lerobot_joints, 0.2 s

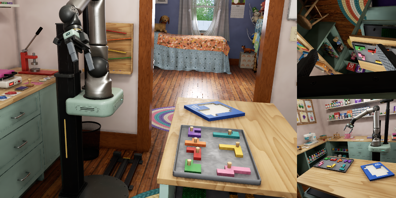R joints 88 -5 -2 119 39 42 72, 134 -451 324, 42 -47 -78, 20 88 -42, 110. Torso joints 456. Base. Camera 565 -1557 524, -15 95 -28, 99 16 3
{"j1.pos": 87.5, "j2.pos": -5.0, "j3.pos": -2.3, "j4.pos": 118.9, "j5.pos": 38.6, "j6.pos": 42.1, "j7.pos": 72.1, "grip.pos": 100, "t1.pos": 456.3, "forward.pos": 0.0, "left.pos": 0.0, "turn_left.pos": 0.0}

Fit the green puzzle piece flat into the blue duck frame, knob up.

{"j1.pos": 87.5, "j2.pos": -4.9, "j3.pos": -2.3, "j4.pos": 118.9, "j5.pos": 38.5, "j6.pos": 42.1, "j7.pos": 72.1, "grip.pos": 100, "t1.pos": 456.3, "forward.pos": 0.0, "left.pos": -38.8, "turn_left.pos": 0.0}
